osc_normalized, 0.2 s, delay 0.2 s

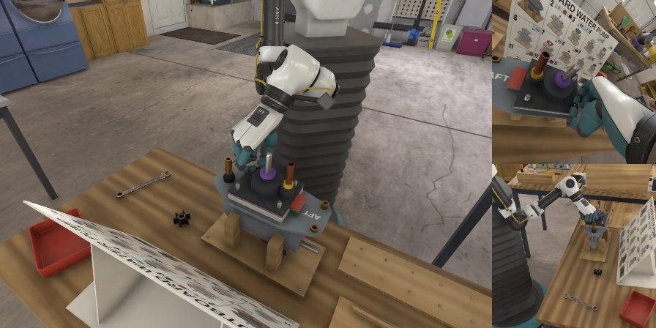R 444 -341 191, 0 0 -100, 43 -90 0, 0, tips 18 35 105, 19 57 106, 7 43 71, -10 40 63, -21 39 57. Base. Camera 890 -466 562, -77 18 -61, 22 98 1

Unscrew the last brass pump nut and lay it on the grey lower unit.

[-0.002, -0.004, -0.002, -0.001, 0.003, -0.110, 0.93, -0.007, -0.060, 0.022, -0.010, 0.051, 0.019, 0.000, 0.001, 0.007, 0.001, 0.000, 0.006, -0.003, -0.002, 0.007, 0.000, 0.000, 0.000]
